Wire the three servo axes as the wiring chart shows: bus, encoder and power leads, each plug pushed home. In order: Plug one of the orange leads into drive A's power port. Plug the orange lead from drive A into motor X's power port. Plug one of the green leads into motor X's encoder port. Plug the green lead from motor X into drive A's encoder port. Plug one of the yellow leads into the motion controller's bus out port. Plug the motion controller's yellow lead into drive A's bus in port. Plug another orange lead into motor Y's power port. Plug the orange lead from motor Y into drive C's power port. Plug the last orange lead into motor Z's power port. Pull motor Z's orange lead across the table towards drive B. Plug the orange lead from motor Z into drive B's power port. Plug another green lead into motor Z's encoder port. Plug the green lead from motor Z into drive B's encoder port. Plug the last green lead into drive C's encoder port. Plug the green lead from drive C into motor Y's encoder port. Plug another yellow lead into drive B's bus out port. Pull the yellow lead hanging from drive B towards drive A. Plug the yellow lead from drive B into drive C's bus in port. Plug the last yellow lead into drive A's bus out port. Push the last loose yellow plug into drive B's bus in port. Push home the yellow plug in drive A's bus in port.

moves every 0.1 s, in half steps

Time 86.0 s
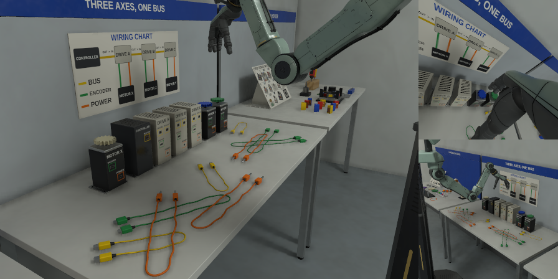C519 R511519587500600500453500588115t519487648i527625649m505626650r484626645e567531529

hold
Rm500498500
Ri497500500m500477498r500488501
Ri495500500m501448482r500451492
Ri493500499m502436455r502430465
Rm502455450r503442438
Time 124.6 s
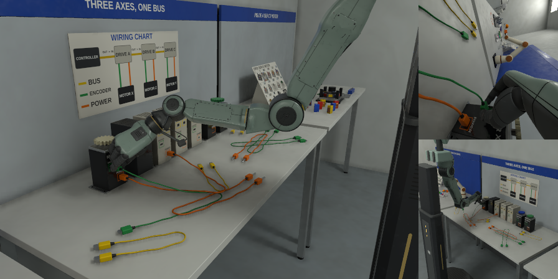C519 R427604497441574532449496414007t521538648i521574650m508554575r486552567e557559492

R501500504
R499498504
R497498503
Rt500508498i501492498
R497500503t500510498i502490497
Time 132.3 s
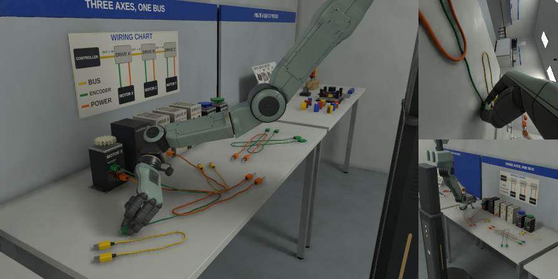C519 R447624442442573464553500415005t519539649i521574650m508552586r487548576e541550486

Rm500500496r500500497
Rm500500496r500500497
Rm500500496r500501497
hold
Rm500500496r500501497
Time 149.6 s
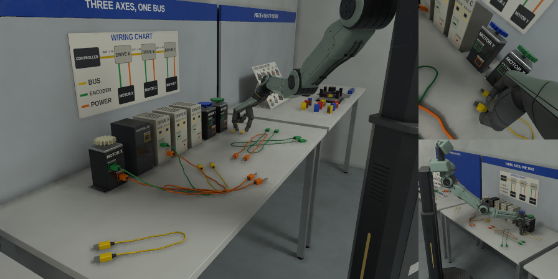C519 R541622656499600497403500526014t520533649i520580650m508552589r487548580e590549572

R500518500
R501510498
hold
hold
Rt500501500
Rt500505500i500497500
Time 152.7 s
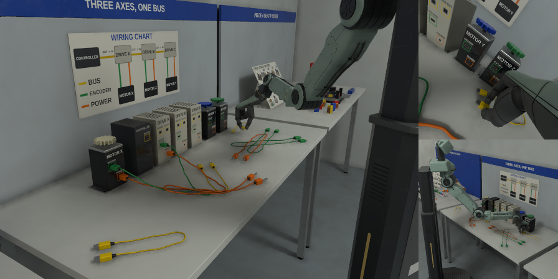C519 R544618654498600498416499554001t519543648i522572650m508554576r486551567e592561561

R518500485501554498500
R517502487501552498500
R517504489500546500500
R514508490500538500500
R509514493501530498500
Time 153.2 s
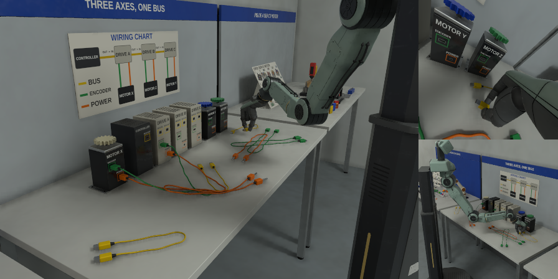C519 R549619650498600499446499584001t519543648i522572650m508554576r486551567e593572546

R506518496501524498500
R506520496500514500500
R503518499500506500500
R501514498
hold
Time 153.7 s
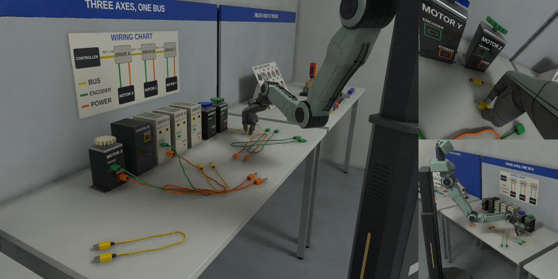C519 R549623650498600499455500589001t519543648i522572650m508554576r486551567e593574543

hold
hold
Rt503513496i502487496r500501500
R502500501499500502500t502510497i501490497
R504500501495500509500t502507498i501492498
R503500503491500520500t502506499i501494498
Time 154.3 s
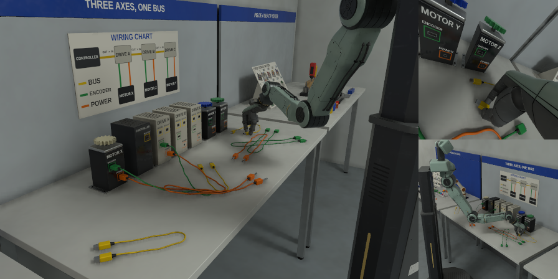C519 R549623650493600497455500589002t520542648i521572650m508554576r486552567e593574544

R507502505485500529500t502504499i501495499
R509502503481500535500t501504499i500496499m500500501r500499501
R509502505479500541500t501504499i500497499m500500502r500499502
R509506505478500543500t501503499m500499503r500499503
R509506503479502541500i500497499m500499503r500499503
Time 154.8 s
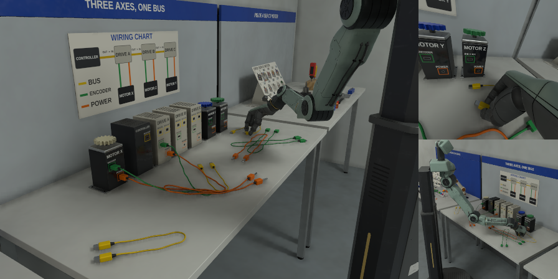C519 R550624650458588479455500589002t520542648i521573650m508553578r487551570e600570551

R509506503480502537500t500502499m500499503r500499503
R508506503484500532500i500497499
R506506502488500527500m500500502r500499502
R504504501491500520500
R502504501493500514500m500500502
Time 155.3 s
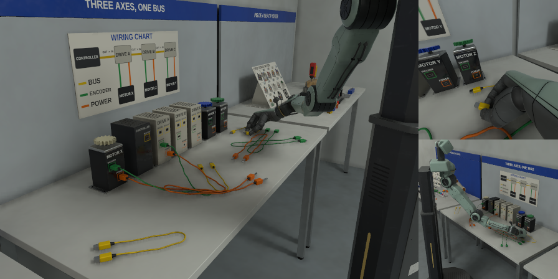C519 R551624650437571468455500589002t520541648i521573650m508552582r487549573e605563560

hold
Rt499502500r500500501
hold
hold
hold
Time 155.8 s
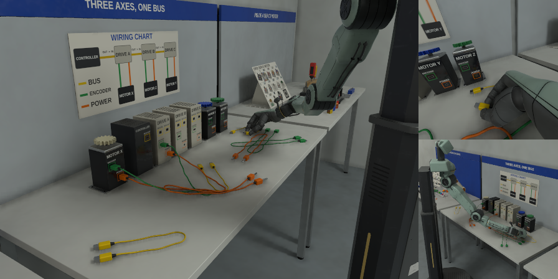C519 R551624650436570468455500589002t520541648i521573650m508552583r487549574e606562562

hold
hold
Rt499503499i501496499m500500501
Rt499508498i501491498m500501500
Rt500514496i502485496m500501498r500501498
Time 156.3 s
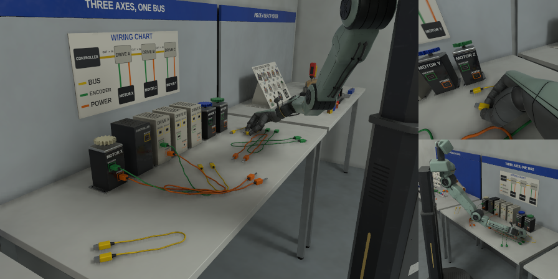C519 R551624650436570468455500589002t520542648i521572650m508553583r487549574e606562562

Rt500516495i503483494m500500496r500501497
Rt500517495i503483494m500500496r500501497
Rm500500497r500501497
Rm500501497r500501497
Rt500517494
hold
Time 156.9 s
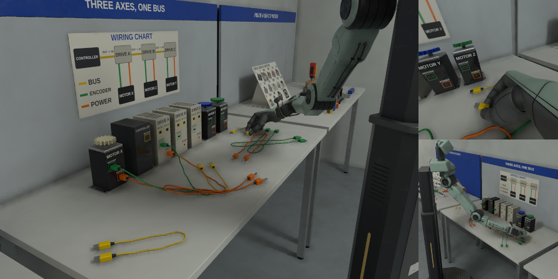C519 R551624650436570468455500589001t520542649i522571650m508554577r486551568e606562562

R500500500
R497488497500502500500
R494476493
R489466483500504500500
R486458474500506500500
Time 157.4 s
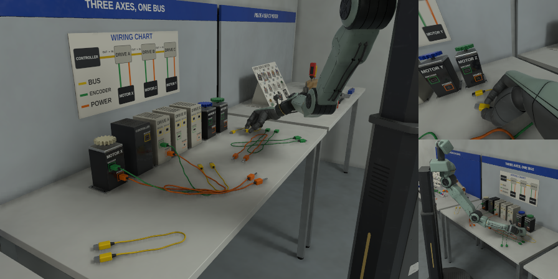C519 R549619649436570469457500590001t519542648i522571650m508554577r486551568e605566556

R481456465500506500500
R477454459500508500500
R474454454500510500500
R470456448501510498500
R466456443501512498500
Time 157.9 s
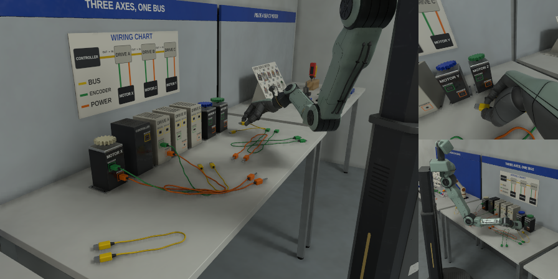C519 R543607637434571476465500594001t518542648i522571650m508554577r486551568e603577539

R461454437500512500500
R458454429500514500500t503517494m500500499r500501499
R454454421499516497500
R449454413499518497500
R441456406501520498500
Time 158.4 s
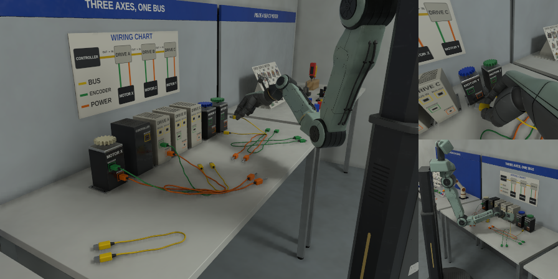C519 R532595620433573485479500598001t519542648i522571650m508554576r486552567e600585518

R440460403501520498500
R443466407499518497500
R447472412499518497500
R449478418499518497500
R450480422499516497500
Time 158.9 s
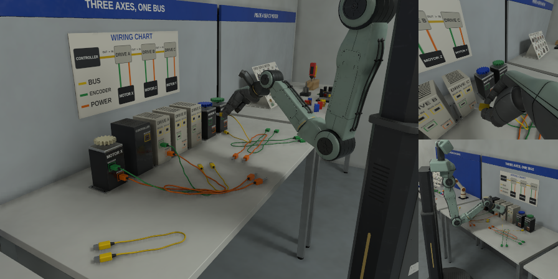C519 R515585592434575501501500600001t519542648i522571650m508554576r486552567e601588502

R449482424499514497500
R450486426499514497500
R452490427499516497500
R450492426499516497500
R448494426499516497500
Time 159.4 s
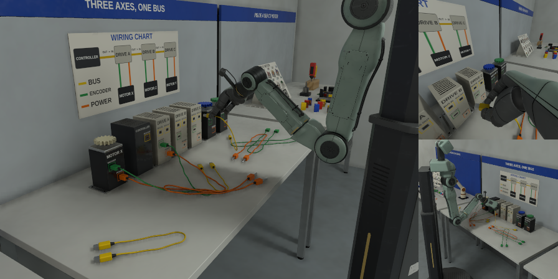C519 R503581574437577510516499599001t519542648i522571650m508554576r486552567e598588499

R448494428499516497500
R443498424497516497500
R438502420497516497500
R431506415497518497500
R423510412497520497500t504517495
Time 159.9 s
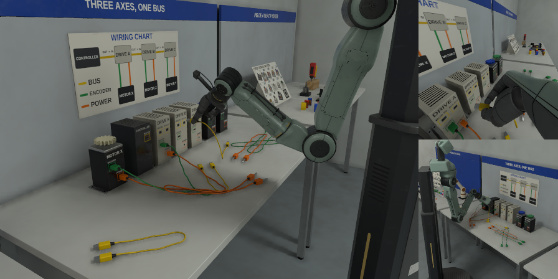C519 R488581553441578521533499595001t519542648i522571650m508554576r486552567e583585497

R420516417498520495500
R421522426496518494500
R425524443497514497500
R432526460496510499500
R443526475496506499500
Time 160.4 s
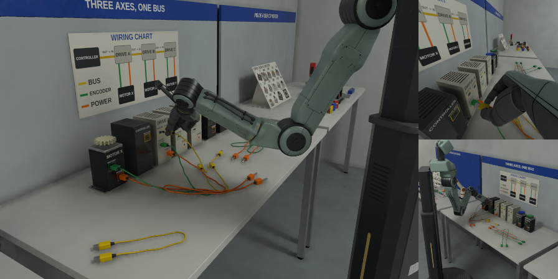C519 R465587532448580530550500587001t520542649i522571650m508554576r486552567e561577491

R452524491498504499500
R461520501498502499500
R473516505
R485510505
hold
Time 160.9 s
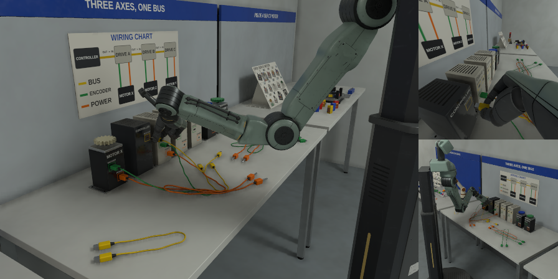C519 R455592532450581531552500585001t520542649i522571650m508554576r486552567e553573490

hold
hold
R500500500
R497500501498502499500
R490500503496510499500
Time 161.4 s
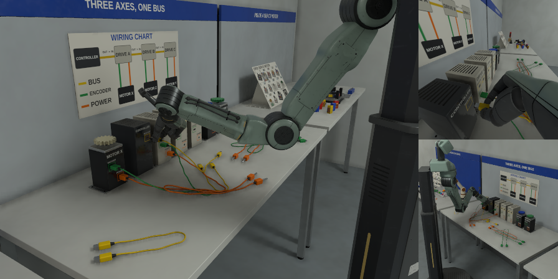C519 R455592532450581530552500585001t520542649i522571650m508554576r486552567e553572490

R485500505494514498500
R485500507494512498500
R486500508
R489498507498502499500
R492498504
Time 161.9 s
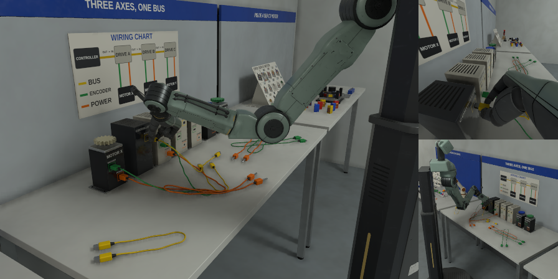C519 R451592534454583532559503580001t520542649i522571650m508554576r486552567e546567491

R495498502
R495500502
R495500502
R495500502
R495500502
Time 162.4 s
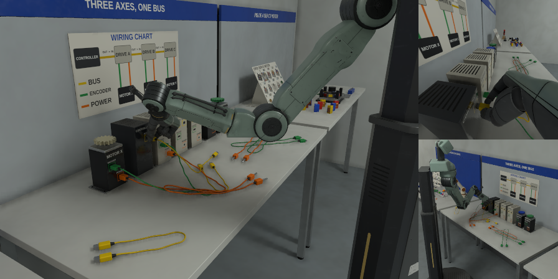C519 R450592534454583532559503580001t520542649i522571650m508554576r486552567e545567491

hold
hold
R493500502497506501500
R488500504497512503500t504525490i504476490r500499500
R485500505495512502500t504528488i505473488
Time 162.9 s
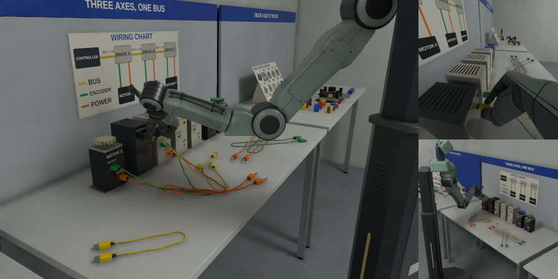C519 R450592534454583532562504578001t519542648i521571650m508554576r486552567e542565491

R485502505494512504500t505529488i505472488
R482502508492512505500t506528489
R479502510492510504500
R478504509500506500500t507526490i504470487
R478502507508504496500
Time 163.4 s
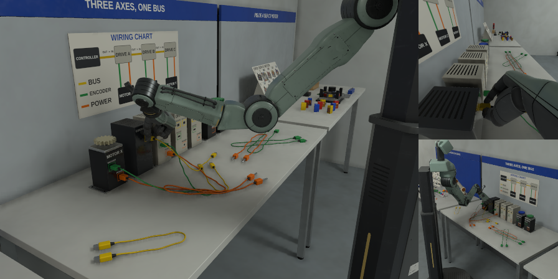C519 R447592535456584533570509570000t517545647i524572650m508554576r486551567e537560492

R480504508499502502500t506527489i504471488
R481504510491500507500
R481504510493498508500
R484506509497498503500
R485506507
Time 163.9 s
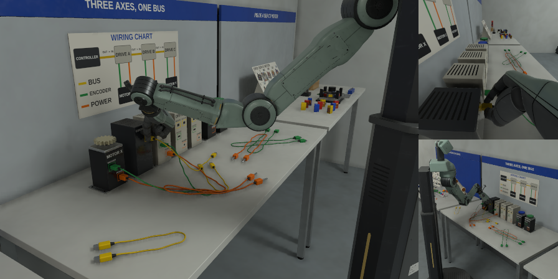C519 R446592536455583532572512569000t513547646i523573650m508554576r486551567e536559493

hold
R486506508502496501500t507519493i502477491
R493504506507488498500t502506498i500492497
R501504503510478495500t500499500i501500500
R506504500511478493500i501500500
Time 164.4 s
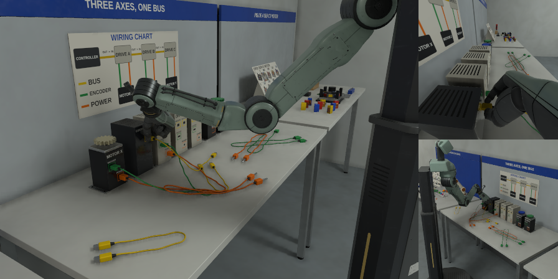C519 R446592536455583532566507575000t513545647i523575650m508554576r486551567e539562492

R511502498510482495500i501500500
Rt500501500i500501500
R505502498503496499500t500499499i500503500
Rt502493500i499506500m500499504r500499503
R502500501500500500500t505489501i498505500m500499507r500497507
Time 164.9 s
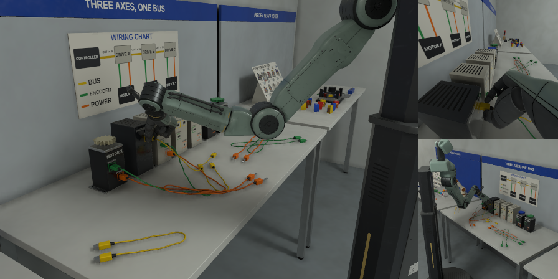C519 R448592535454583532559502580006t513541647i523578651m508553577r487551568e543565492

Ri497502500m500500507r500497508
Rt504497501i498499500m499500507r500499507
R510496495501498498500t502500501m499500507r500500505
R522490491503496497500m500499504r500500504
R541490487508490495500t501500500m500500503
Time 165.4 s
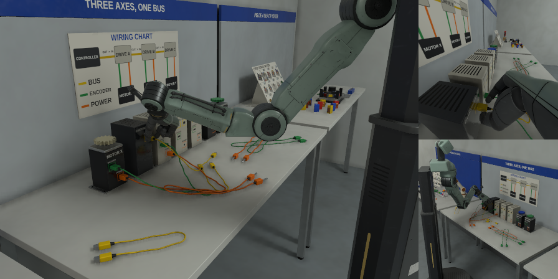C519 R450591534455583532558501581014t519533649i521580651m508552588r487548579e545567491

R559498485514482490500
R572508488519472488500
R582516492523466485500
R585522495521462482500
R584524499518458481500
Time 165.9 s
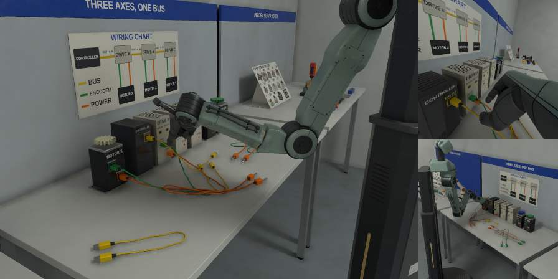C519 R470593531456583534533480592014t519533649i521579651m508552589r487548580e570581490

R581524500516456480500
R581526504513454477500
R581528512508448471500
R572524518506446466500
R553516524505452463500
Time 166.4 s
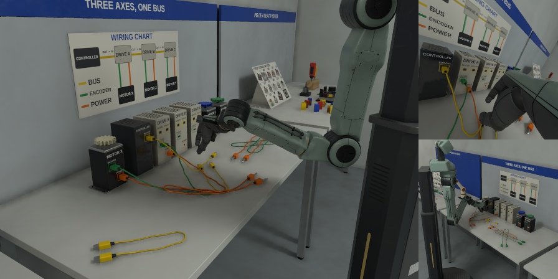C519 R491600533463590524486469594014t519533649i521579651m508552589r487548580e603588493

R537514526503460463500
R524514532504464459500
R514512537507464458500
R508510541509466457500
R502512552515466452500
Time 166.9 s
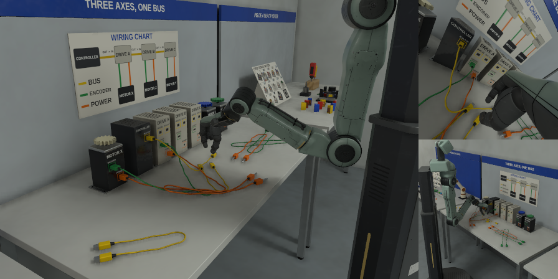C519 R500604542496598520438482577014t520533649i521579651m508552589r487548580e602588494

R493514559520466450500
R487518564525468454500
R484518567527470461500
R487520565526474469500
R486522561526478475500
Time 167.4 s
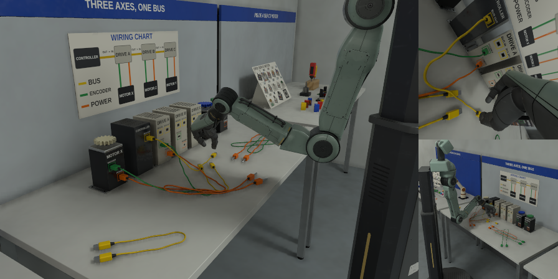C519 R499609561525586544415498552014t520533649i521579651m508552589r487548580e589586499

R487522553526484482500
R488522545523486489500
R491522535517490494500
R496520524511494498500
R498512512
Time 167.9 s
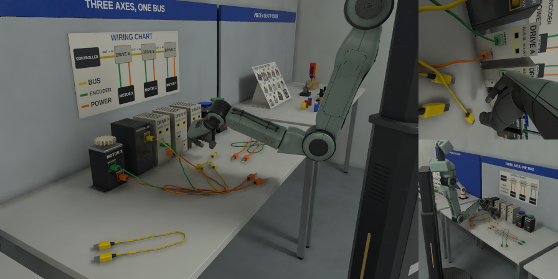C519 R496614573529574560410501543014t520533649i521579651m508552589r487548580e588586500

R499506502
hold
hold
R513498498500498500500
R524502498
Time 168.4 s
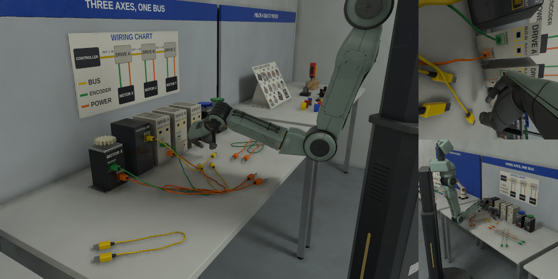C519 R497615574528573562409500541014t520533649i521579651m508552589r487548580e589586500

R530514500501498498500
R528526500
R520532499
R509532499
R504524501
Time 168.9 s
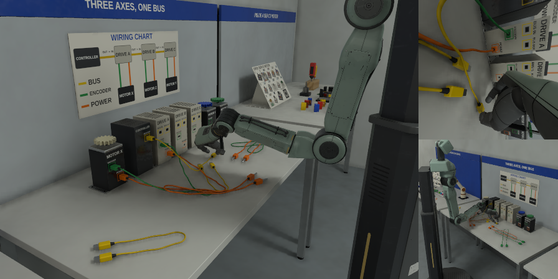C519 R503621574528573562409500541014t520533649i521579651m508552589r487548580e595587498

R502518501500498500500
hold
hold
R500502500i500500499
hold
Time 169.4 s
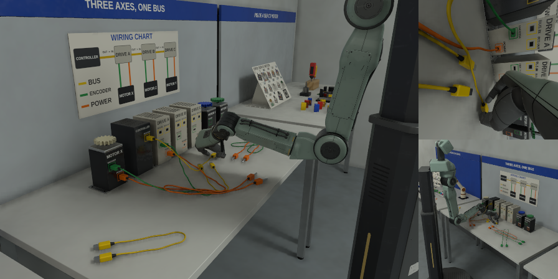C519 R503624574527573563408500540014t520533649i520579650m508553589r487548580e596587498

Rt500501500i500497500
Rt500504500i500496500
hold
Rt500504500i501494500
Rt500504500
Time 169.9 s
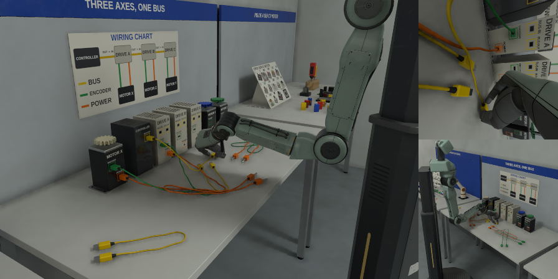C519 R503624574527573563408500540008t520537649i521576651m508553589r487548580e596587498

Rt500504500i501494500
Rt500504500i501492499
Rt500504500i501492499
Rt499500500i501496499
Rt500507498i501491497m500500499r500500499
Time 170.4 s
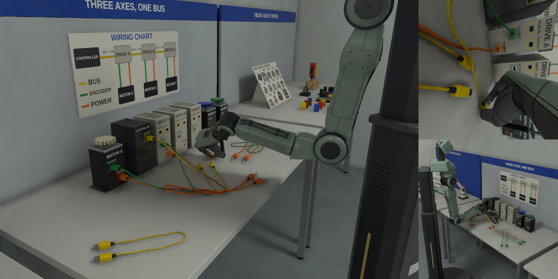C519 R503624574527573563408500540004t519540649i521572651m508553589r487548580e596587498

Rt501514495i502485494m500500496r500500496
Rt502518494i503482494
Ri503482494m500500496r500500496
Rm500500496r500500497
Rm500500496r500500497
